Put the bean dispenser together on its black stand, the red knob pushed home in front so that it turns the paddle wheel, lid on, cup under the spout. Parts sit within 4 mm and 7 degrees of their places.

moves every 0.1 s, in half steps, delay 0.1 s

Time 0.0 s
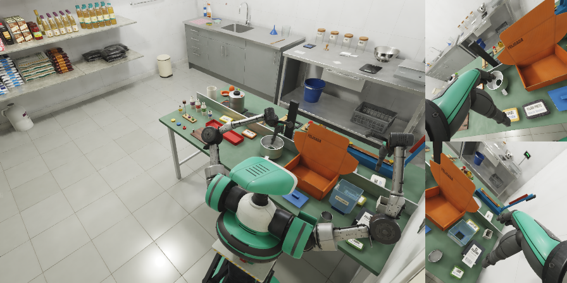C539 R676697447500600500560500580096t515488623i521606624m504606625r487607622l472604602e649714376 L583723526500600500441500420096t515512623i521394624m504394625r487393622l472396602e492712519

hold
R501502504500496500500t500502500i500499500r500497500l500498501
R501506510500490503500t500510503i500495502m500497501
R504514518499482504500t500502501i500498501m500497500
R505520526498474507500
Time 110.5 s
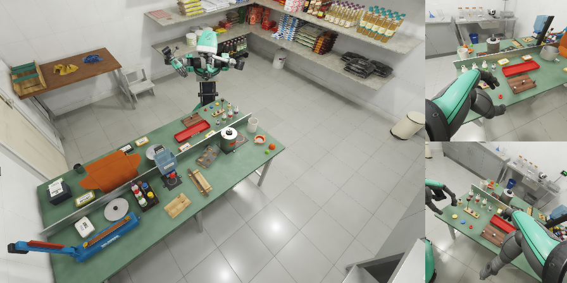C550 R427742658517597515570499428096t515472614i521621615m504621616r487621612l472617593e385749729 L477771681450580467443498582047t515484624i524422625m507422625r490460566l479461560e566759723

B522466499
B523463500
B526460500
B527457499
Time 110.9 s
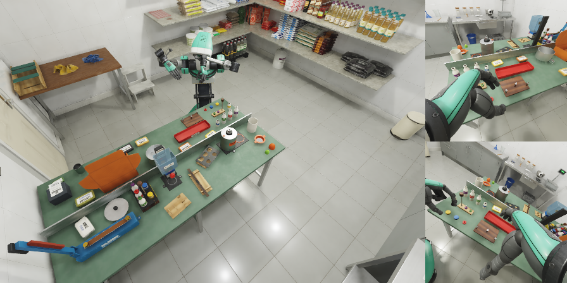C550 R413742648517597515570499428096t515472614i521621615m504621616r487621612l472617593e371749718 L463771670450580468443498582047t515484624i524422625m507422625r490460566l479461560e553759713

B529454499
B531452500
B533450500
B533447499
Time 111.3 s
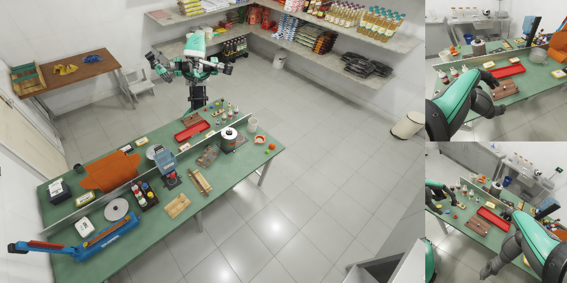C550 R394742634517597515569499428096t515472614i521621615m504621616r487621612l472617593e353749705 L445771657450580468443498582047t515484624i524422625m507422625r490460566l479461560e534759699

B534445499
B536443499
B538441499
B539440500
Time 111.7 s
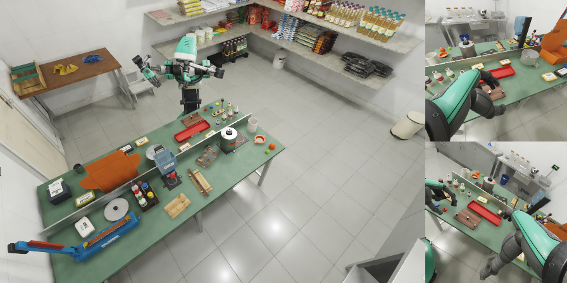C550 R372742618517597515569499428096t515472614i521621615m504621616r487621612l472617593e331749689 L422771640450580468443498582047t515484624i524422625m507422625r490460566l479461560e512759683

B539439500
B539438499
B540436499
B541436499
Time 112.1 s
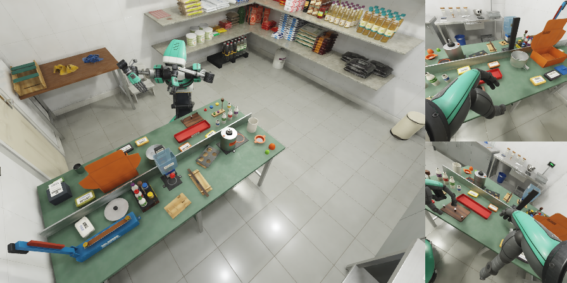C550 R347742599517597515569499428096t515472614i521621615m504621616r487621612l472617593e306749670 L397771622450580468443498582047t515484624i524422625m507422625r490460566l479461560e487759664

B541435499
B541435499
B542435500
B542435500
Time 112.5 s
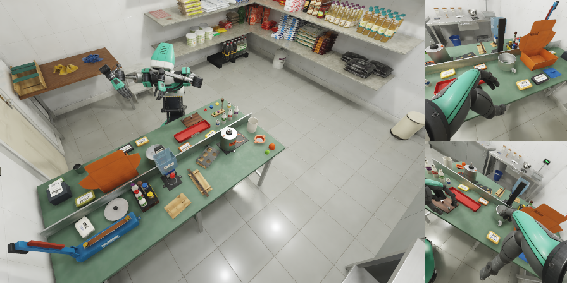C550 R320742580517597515569499428096t515472614i521621615m504621616r487621612l472617593e279749651 L370771602450580468444498583047t515484624i524422625m507422625r490460566l479461560e460759644

B541435499
B541436499
B541436499
B540437499
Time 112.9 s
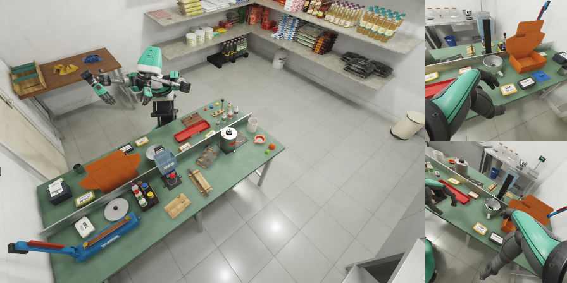C550 R293742561517597515569499427096t515472614i521621615m504621616r487621612l472617593e252749632 L343771583450580468444498583047t515484624i524422625m507422625r490460566l479461560e433759625

B539438499
B538440500
B537441500
B536443499
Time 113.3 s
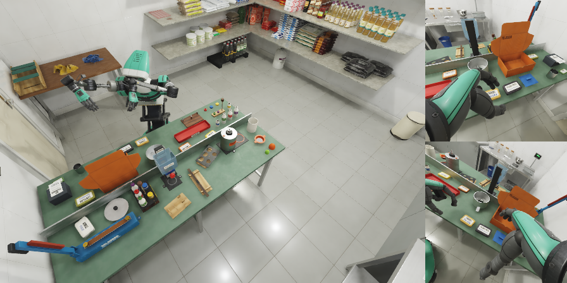C550 R267742542518597515569499427096t515472614i521621615m504621616r487621612l472617593e227749614 L317771564450580468444498583047t515484624i524422625m507422625r490460566l479461560e408759606

B535445499
B534447499
B533449500
B531451500
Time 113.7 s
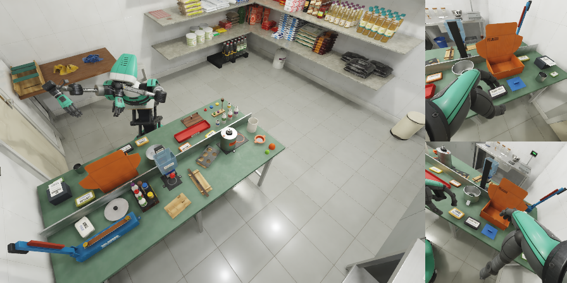C550 R244742526518597515569499427096t515472614i521621615m504621616r487621612l472617593e204749597 L294771548450580468444498583047t515484624i524422625m507422625r490460566l479461560e385759589

B529454500
B527457499
B526460499
B524462499
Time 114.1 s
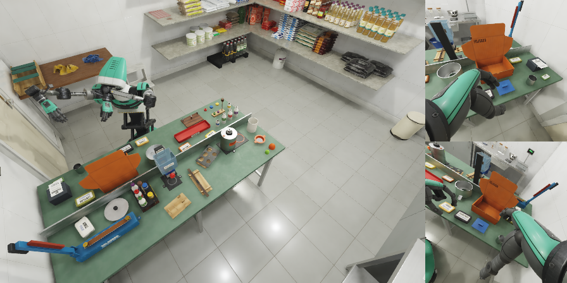C550 R224742512518597515568499427096t515472614i521621615m504621616r487621612l472617593e185749583 L275771534450580468444498583047t515484624i524422625m507422625r490460566l479461560e366759575

B522465500
B520469500
B518472500
B516475499
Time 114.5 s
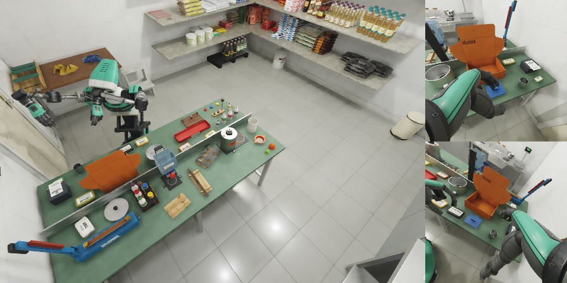C550 R210742502518597515568499427096t515472614i521621615m504621616r487621612l472617593e170749573 L260771523450581468444498583047t515484624i524422625m507422625r490460566l479461560e351759565

B514478500
B511482500
B509486500
B507490500
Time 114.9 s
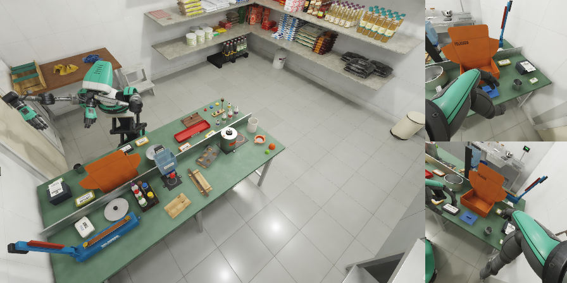C550 R200742495518597515568499427096t515472614i521621615m504621616r487621612l472617593e161749567 L251771517450580468444498583047t515484624i524422625m507422625r490460566l479461560e342759558

B505493500
hold
hold
hold
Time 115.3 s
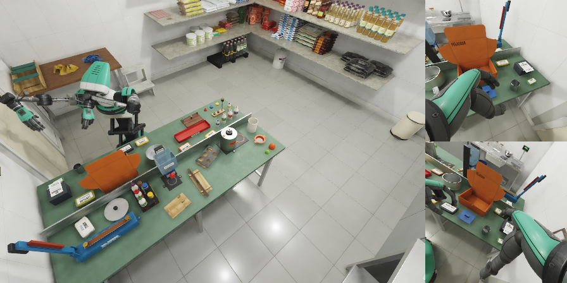C550 R198742493518597515568499427096t515472614i521621615m504621616r487621612l472617593e158749564 L248771514450580468444498583047t515484624i524422625m507422625r490460566l479461560e339759556

hold
hold
hold
Rt500501500
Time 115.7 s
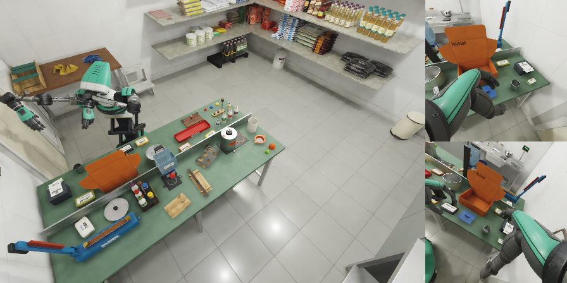C550 R198742493517597515568499427096t515472614i521621615m504621616r487621612l472617593e158749564 L248771515450580468444498583047t515484624i524422625m507422625r490460566l479461560e339759556

Rt500503502i501497503m501499501r500497501l500501499
Rt500507505i502492506m501495504r500473506l500489508
Rt501511507i503490507m502490506r501432489l503455513
Rt501512507i502487507m502488507r503426461l506429491
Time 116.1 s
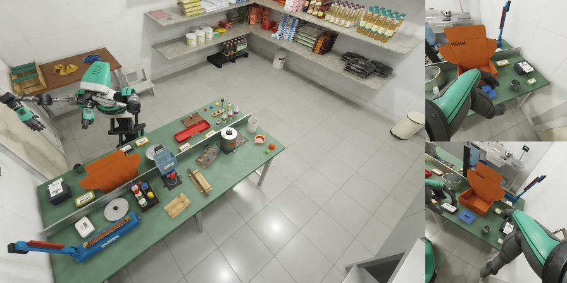C550 R198742493518597515568499427096t515475616i522618617m504619618r487614615l472614595e158749564 L248771515450580468444498583047t515484624i524422625m507422625r490460566l479461560e339759556

Rt502509504i501492504m502490505r503453451l506439461
Rt499505502r502486465l503469457
Rm500498501l502494476
Rl501500491
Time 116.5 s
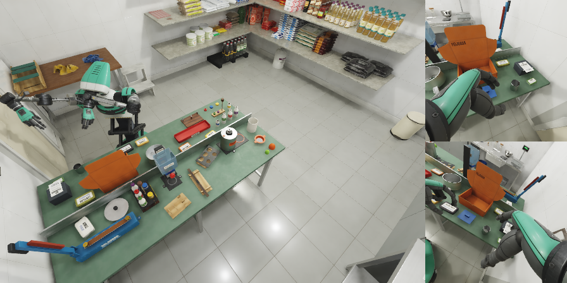C550 R198742493518597515568499427096t516487623i524606624m507607625r490541570l478539570e158749564 L248771515450580468444498583047t515484624i524422625m507422625r490460566l479461560e339759556

hold
Rl500501497 L501504498t500496500i500504500m500504500
L509516492501500498500t500495500i500505500m500505500
L520534483503498497500i500505500m500505500
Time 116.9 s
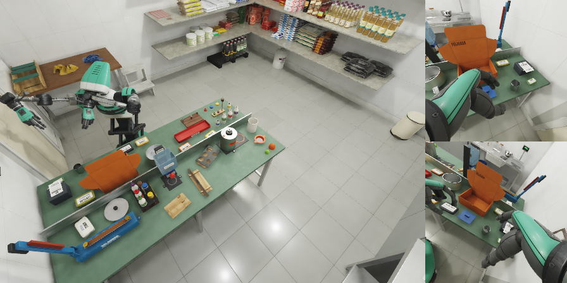C550 R198742493518597515568499427096t515488623i524606624m506607625r490540567l479539561e158749564 L248771514450580468444498583045t515483624i524423625m507423625r490460566l479461560e339759556

L532554472502498494500t500496500i500504500m500504500
L540570466502498494500t500499500i500501500m500501500
L544576461502498494500t501488498i500506499m499505499r500500498l500500499
L545580460504496493500t500498500i500501500m500501500r500499500l501500500e532534509
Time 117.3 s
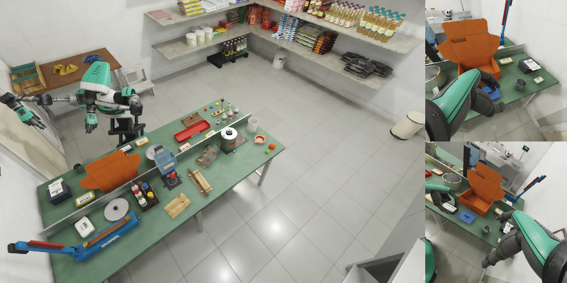C550 R198742493518597515568499427096t515488623i524606624m506607625r490540567l478539560e158749564 L255782509453583469443498582035t515479624i523429625m507429625r490460566l479461560e344765556

L545580460504496493500t500493499i500504499m500504499r500500499l500500499e532530512
L544580461504498493500t499504501i500498501m500499501r500500501l500500501e528534511
L545580460504498493500e523536510
L545582460504496493500e519532509
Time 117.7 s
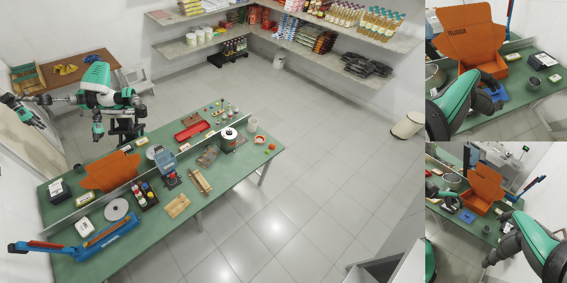C550 R198742493518597515568499427096t515488623i524606624m506607625r490540567l478539560e158749564 L264800501458586471442499581026t516473624i524432625m506432625r490460565l479461559e351773558

L544582459504496493500m500499500
L542580460504498493500
L543574463504498493500
L539564467502496494500
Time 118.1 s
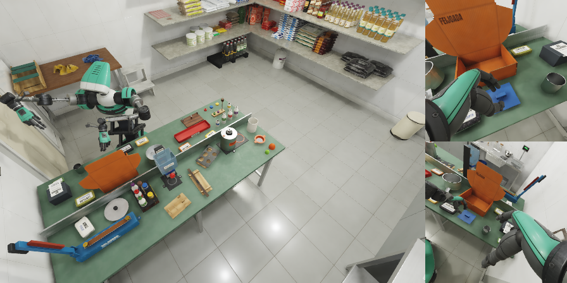C550 R198742493518597515568499427096t515488623i524606624m506607625r490540567l478539560e158749564 L274817492463589473440499580032t515476624i524429626m506430625r490460566l478461560e355780560

L527548475501498496500
L517530486e503506503
L508514494
L503502500500498500500
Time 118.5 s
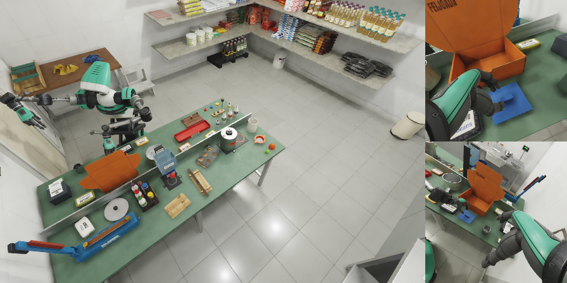C550 R198742493518597515568499427096t515488623i524606624m506607625r490540567l478539560e158749564 L280828487466591474440500580032t515476624i524429626m506430625r490460566l478461560e356784561

hold
hold
hold
R514512496501506498500t500503501i500492501m500495500 L494514495
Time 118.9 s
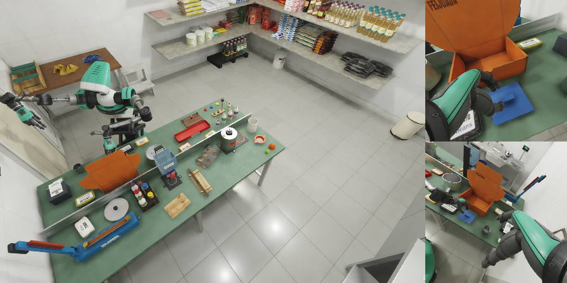C550 R198742493518597515568499427096t515488623i524606624m506607625r490540567l478539560e158749564 L281829487466591474439500579032t515476624i524429626m506430625r490460566l478461560e356784561

R529526494500514497500t500509501i500491501m500490500 L490530494
R543542487501522496500t500511501i500492501m500487500 L488538492
R551554484500528494500t500506500i500494500m500494500 L487534491
R553566482499532492500t500505500i500495500m500495500 L488530492
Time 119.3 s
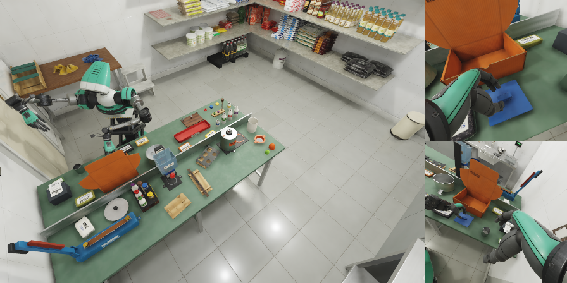C550 R205749491521597513559498419083t515498624i523597625m506595625r490540567l478539560e155752565 L279835485466591474439500579032t515476624i524429626m506430625r490460566l478461560e354787560

R547570482498534490500t500504500i500497500r500500499e469524518 L490526494
R538572483498534487500t500514501i500494501m500492500r500500497l501500498 L491524495
R532572485496534486500t500501500i500499500m500499500r500499500l501500500 L493520496t500497500i500504500m500503500
R523574486496534486500i500501500m500501500r500500501 L495512496t500491500i500507500m500509500
